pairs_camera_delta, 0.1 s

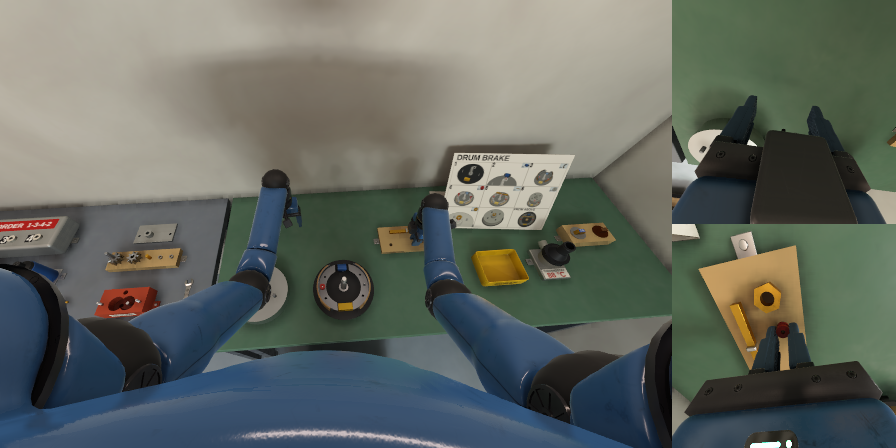R 301 61 963, 0 53 85, 7 85 -53, 17. L -174 -1 922, 0 54 84, 99 -12 8, 74. Base. Camera 1747, 0 -53 -85

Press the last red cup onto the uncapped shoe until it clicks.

R: position x=-17 y=+1 z=-26 grip=-17 | L: position x=+0 y=+0 z=+0
